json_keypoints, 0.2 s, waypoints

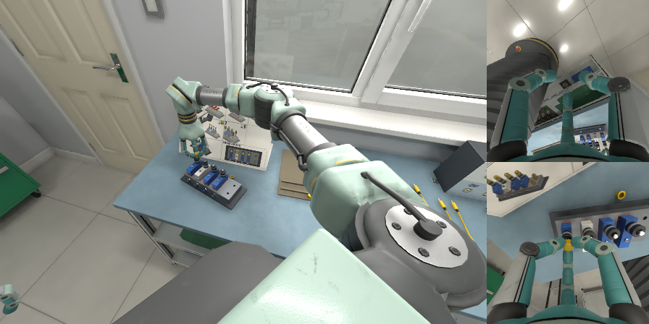R 623 -233 893, 0 0 -100, -95 32 0, 12, tips 0 -13 146, 12 7 146, -13 7 146. L 391 291 959, 0 1 -100, 86 51 0, 41, tips 0 28 146, 25 -14 147, -25 -15 147. Base. Head -38 46. Camera 90 -49 1393, 55 -43 -72, -61 -79 0
{"right": {"points": [623.5, -233.3, 1012.9, 638.4, -238.1, 892.9, 608.4, -228.0, 892.9], "thumb": [0.0, -12.9, 146.1], "index": [12.2, 7.1, 146.3], "middle": [-12.5, 7.3, 146.4]}, "left": {"points": [391.7, 290.1, 1079.5, 417.6, 306.4, 959.4, 364.7, 275.0, 959.5], "thumb": [0.0, 28.2, 146.3], "index": [25.1, -14.0, 146.9], "middle": [-25.2, -14.8, 147.0]}, "base": [0.0, 0.0, 0.000], "head": [-0.658, 0.798]}

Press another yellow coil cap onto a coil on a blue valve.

{"right": {"points": [628.5, -232.2, 1010.5, 634.7, -235.0, 890.2, 615.8, -228.7, 890.8], "thumb": [0.0, -5.0, 142.1], "index": [1.0, 0.6, 140.0], "middle": [-1.6, 1.9, 141.0]}, "left": {"points": [391.7, 290.1, 1079.4, 417.6, 306.5, 959.4, 364.6, 275.0, 959.4], "thumb": [0.0, 28.1, 146.3], "index": [25.0, -13.9, 146.9], "middle": [-25.7, -14.6, 146.8]}, "base": [0.0, 0.0, 0.001]}
